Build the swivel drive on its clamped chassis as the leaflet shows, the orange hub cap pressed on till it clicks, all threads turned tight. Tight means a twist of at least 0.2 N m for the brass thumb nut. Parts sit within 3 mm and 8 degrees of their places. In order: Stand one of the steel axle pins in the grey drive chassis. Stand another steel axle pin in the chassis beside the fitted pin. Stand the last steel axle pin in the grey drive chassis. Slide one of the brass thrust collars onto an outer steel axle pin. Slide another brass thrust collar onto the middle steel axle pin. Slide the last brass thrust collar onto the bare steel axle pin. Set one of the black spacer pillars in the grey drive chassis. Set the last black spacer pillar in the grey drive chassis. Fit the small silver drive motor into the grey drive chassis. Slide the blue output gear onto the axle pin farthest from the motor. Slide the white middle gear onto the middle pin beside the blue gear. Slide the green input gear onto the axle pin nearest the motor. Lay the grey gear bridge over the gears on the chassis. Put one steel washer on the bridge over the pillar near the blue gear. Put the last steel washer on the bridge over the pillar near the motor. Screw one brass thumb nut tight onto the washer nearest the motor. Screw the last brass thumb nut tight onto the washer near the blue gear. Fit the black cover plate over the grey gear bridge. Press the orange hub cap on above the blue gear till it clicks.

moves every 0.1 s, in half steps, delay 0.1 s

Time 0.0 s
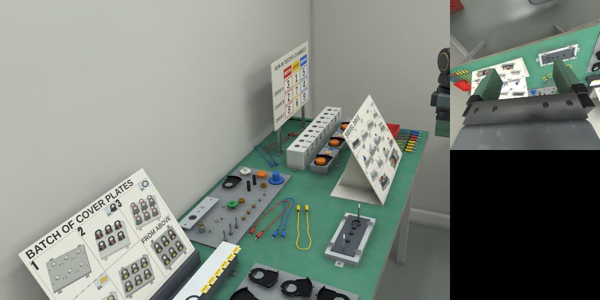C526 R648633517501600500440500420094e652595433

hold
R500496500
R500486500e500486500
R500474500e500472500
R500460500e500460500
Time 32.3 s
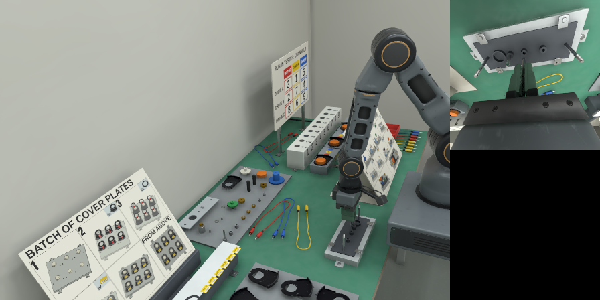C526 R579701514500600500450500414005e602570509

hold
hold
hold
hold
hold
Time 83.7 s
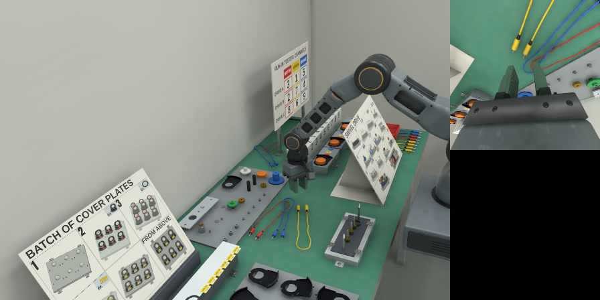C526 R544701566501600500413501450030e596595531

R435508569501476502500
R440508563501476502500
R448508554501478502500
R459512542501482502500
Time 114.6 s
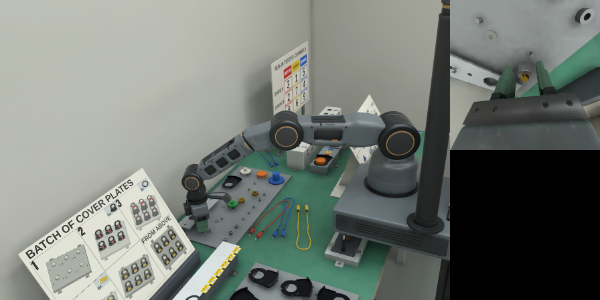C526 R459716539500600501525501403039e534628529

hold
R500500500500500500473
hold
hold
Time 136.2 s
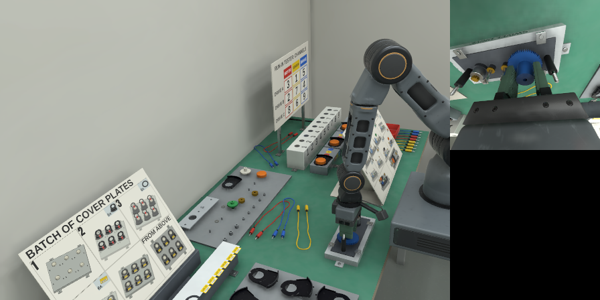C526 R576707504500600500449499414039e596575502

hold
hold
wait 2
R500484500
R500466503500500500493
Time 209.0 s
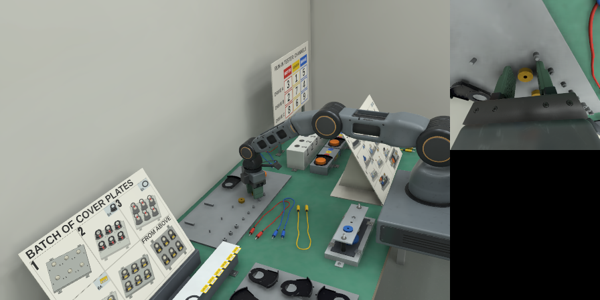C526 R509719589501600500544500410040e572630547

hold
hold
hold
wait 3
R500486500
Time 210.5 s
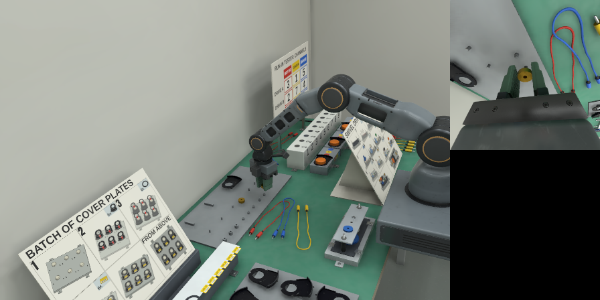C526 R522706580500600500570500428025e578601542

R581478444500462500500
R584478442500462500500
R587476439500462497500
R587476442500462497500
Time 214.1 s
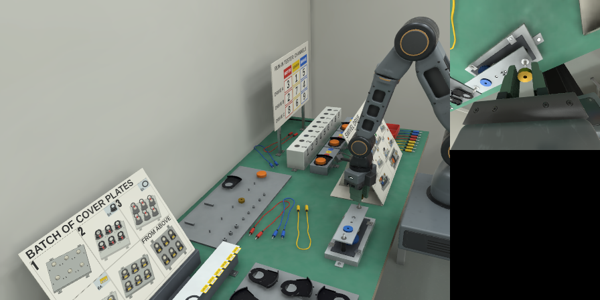C526 R592695531500600500579500561025e619566515

hold
hold
R500514500
R500526500
R500524500
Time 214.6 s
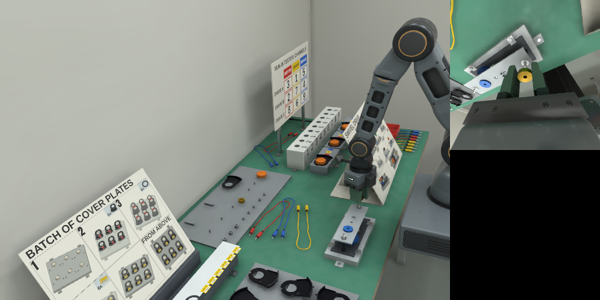C526 R592697531500600500579500561025e616568517

R500516500
R502514499
R500514500
R500510500
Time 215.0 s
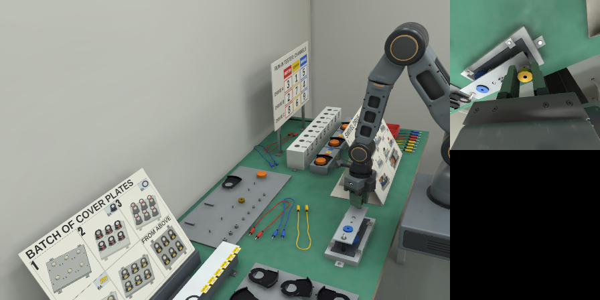C526 R592701531500600500579500561025e613570518

R500508500
hold
hold
R500502500500544500500
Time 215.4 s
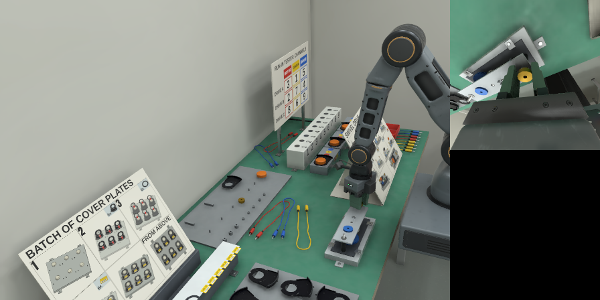C526 R592702531500600500579500561025e612570519

R501502502500588500500
R501502502500606500500
R501502502500608500500
R501502502500608500500
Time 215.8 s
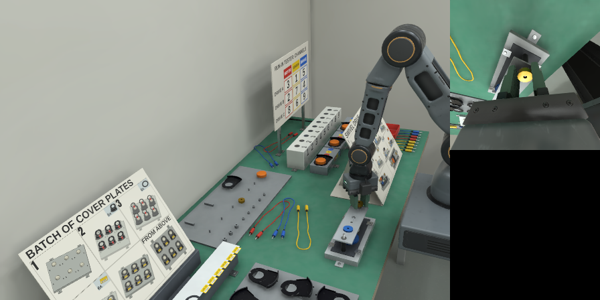C526 R592702531500600501600500497025e612570519

R501502502500608500500
R500502500500608500500
R500502500500608500500
R500502500500610500500
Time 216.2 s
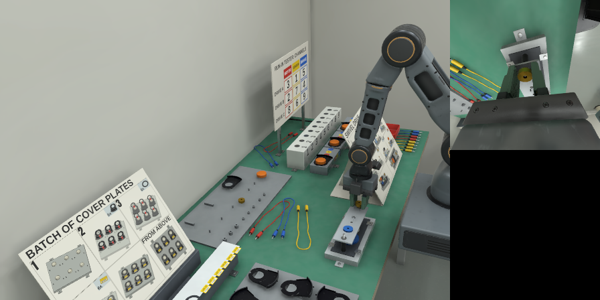C526 R592702531501600501568500427025e612570519

R500502500500608500500
R500502500500610500500
R500502500500608500500
R500502500500608500500
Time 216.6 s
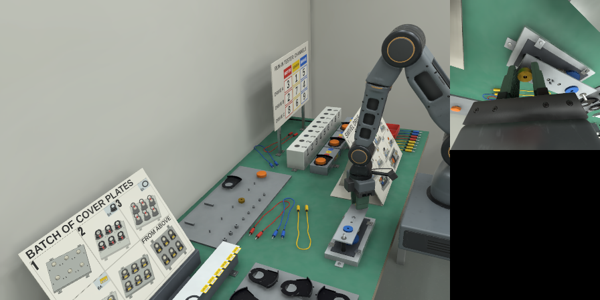C526 R592702531501600500497500400025e612570519

R500502500500610500500
R500502500500610500500
R500502500500608500500
R500502500500610500500
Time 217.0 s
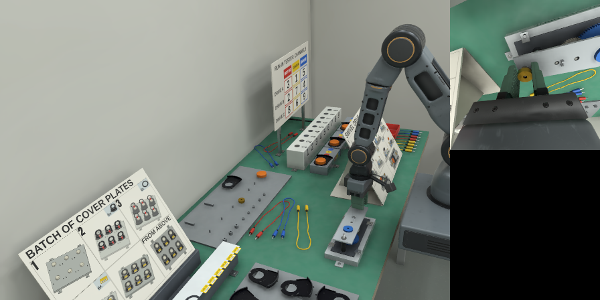C526 R592702531501600500427500431025e612570519

R500502500500610500500
R500502500500610500500
R500502500500610500500
R500500500500608500500
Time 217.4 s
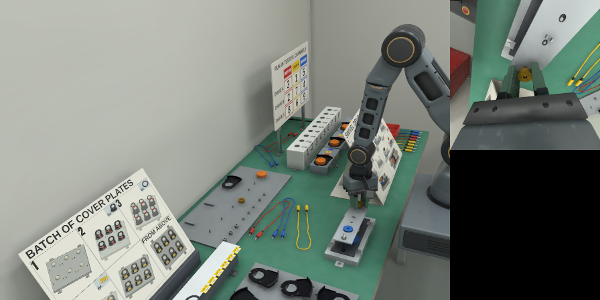C526 R592702531501600499400501504025e612570519

R500500500500608500500
R500500500500608500500
R500500500500606500500
R501500502500608500500
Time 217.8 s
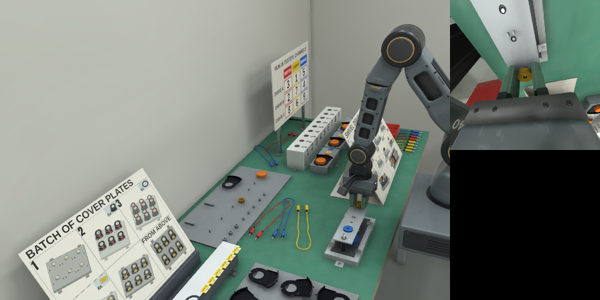C526 R592702531500600499432501574025e612570519

R501500502500606500500
R501500502500608500500
R501500502500600500510
R500500500500564500505
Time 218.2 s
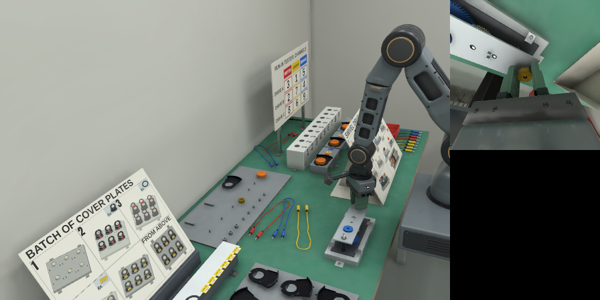C526 R592702531500600500502500600025e612570519

R500500500500524500500
hold
hold
hold
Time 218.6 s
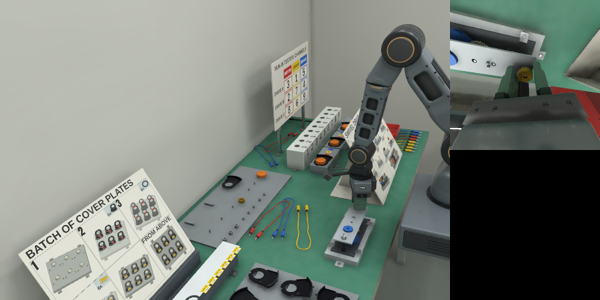C526 R592702531500600500513500599030e612570519

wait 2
R500500500500456500500
R502500499500412500500
R502500499500394500500
R502500499500394500500
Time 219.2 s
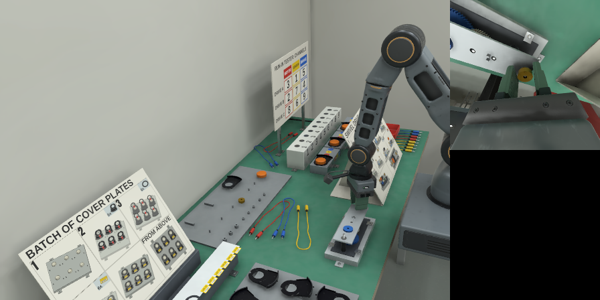C526 R592702531500600499472500596030e612570519

R502500499500394500500
R502500499500394500500
R500500500500392500500
R501500502500392500500
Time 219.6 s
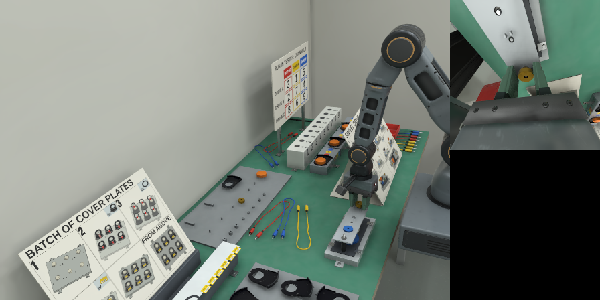C526 R592702531500600499413501549030e612570519

R501500502500394500500
R503500500500392500500
R502500499500394500500
R500500500500394500500
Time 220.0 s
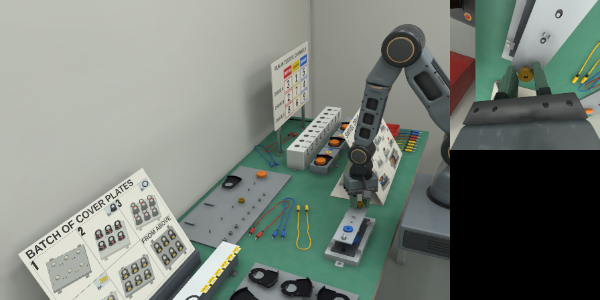C526 R593702531501600499404500473030e612570519

R501500502499392498500
R501500502499392498500
R501500502498392501500
R500500500498392501500
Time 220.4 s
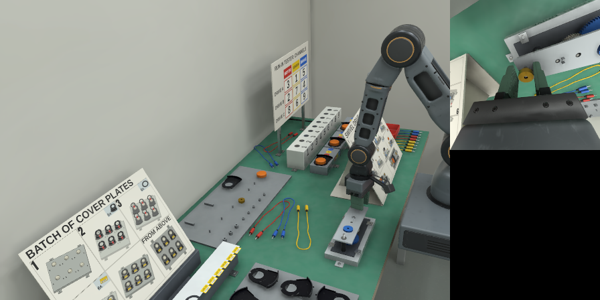C526 R593702531502600499451500413030e612571519

R500500500500394500500
R498500501500392500500
R498500501500392500500
R501500502500394500500
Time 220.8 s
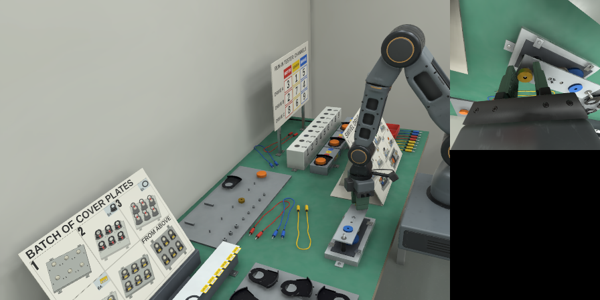C526 R593702531501600500528499404030e612571519

R500500500500394500500
R498500501498394501500
R498500501498394501500
R500500500500394500500
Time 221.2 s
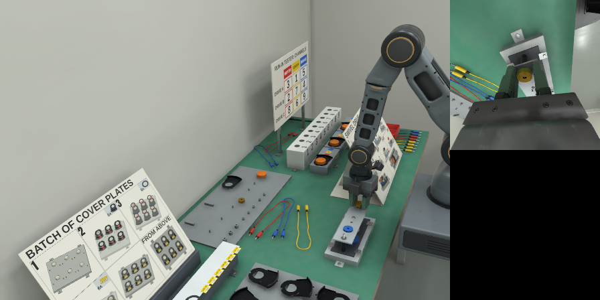C526 R592702531501600500587499451030e612571519

R499500498500392500500
R499498498498392501500
R500500500498392501500
R500500500501400502500
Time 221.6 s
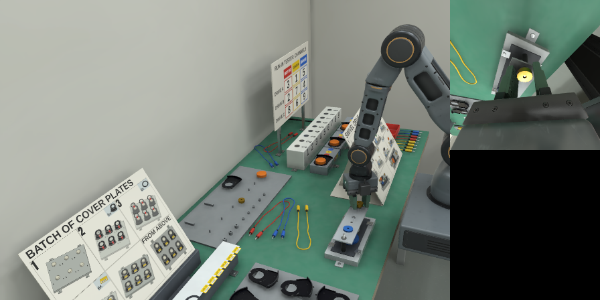C526 R592702531501600500596499528030e612571519

R500500500500438500500
R500500500500476500500
hold
R500500500500500500470
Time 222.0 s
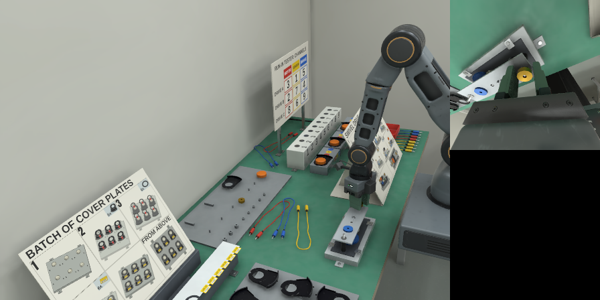C526 R592702531500600500579500562030e612571519

hold
hold
hold
hold
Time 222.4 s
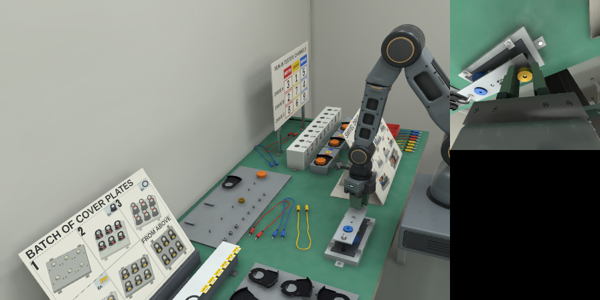C526 R592702531500600500579500562025e612571519

hold
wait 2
R500500500500544500500
R500500500500588500500
R500500500500606500500
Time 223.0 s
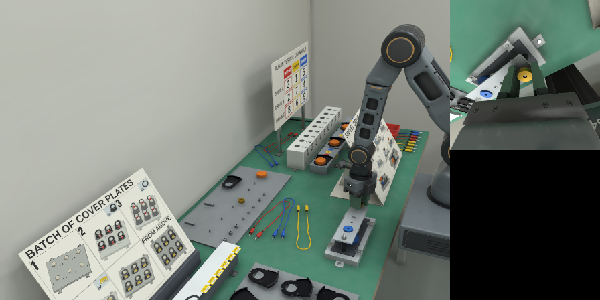C526 R592702531500600500594500534025e612571519

R500500500500606500500
R500500500500606500500
R500500500500608500500
R500500500500608500500
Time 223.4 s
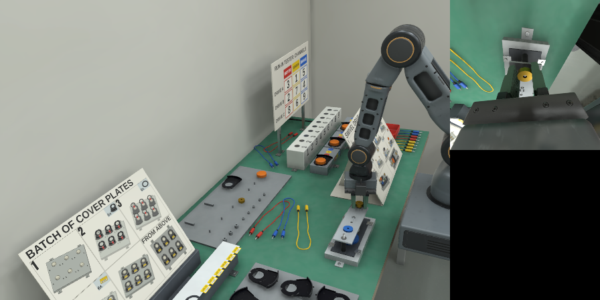C526 R592702531500600500591500458025e612571519

R500500500500608500500
R500500500500608500500
R500498500500608500500
R501498502500606500500
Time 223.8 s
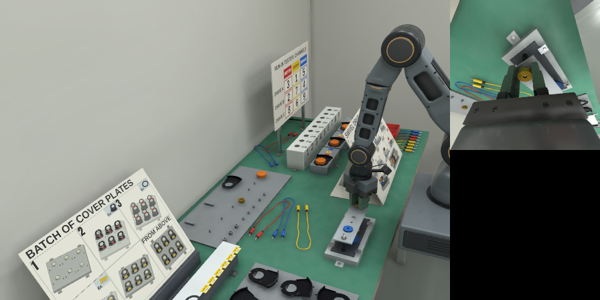C526 R592702531500600500535500406025e612571519

R501498502500608500500
R500498500500608500500
R500498500500608500500
R500498500500606500500
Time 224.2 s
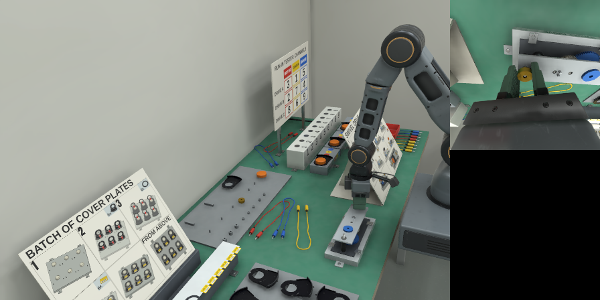C526 R592702531500600500459500409025e612571519

R501498502500608500500
R501498502500608500500
R501498502500610500500
R501498502500608500500
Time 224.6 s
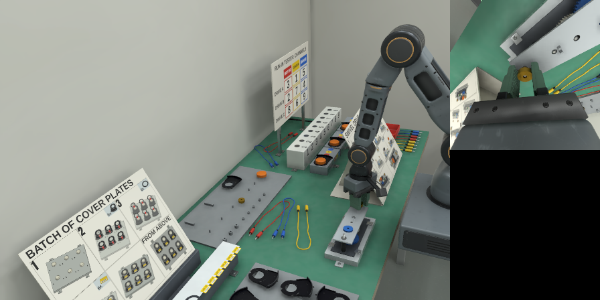C526 R592702531500600500406500466025e612571519

R501498502500606500500
R501498502500606500500
R501498502500608500500
R501498502500608500500
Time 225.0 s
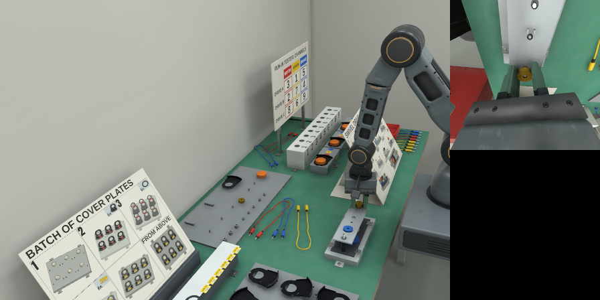C526 R592702531500600500409500542025e612571519

R501498502500608500500
R501498502500608500500
R501498502500608500500
R501498502500606500500
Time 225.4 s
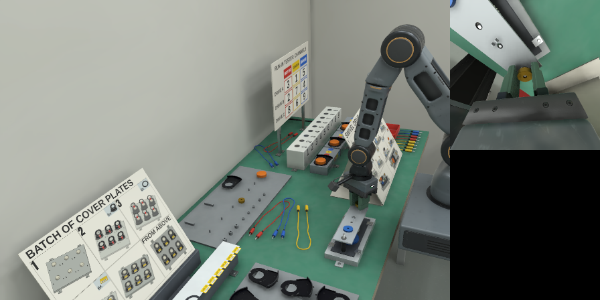C526 R592702531500600500465500594025e612571519

R501498502500600500510
R501498502500564500505
hold
R501498502500504500500
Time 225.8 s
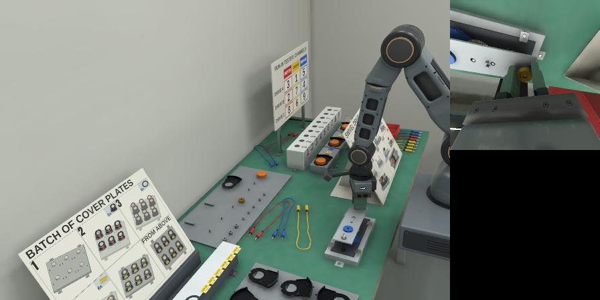C526 R592702531500600500513500599027e612571519

hold
hold
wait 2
R500500500500456500500
R499500498500412500500
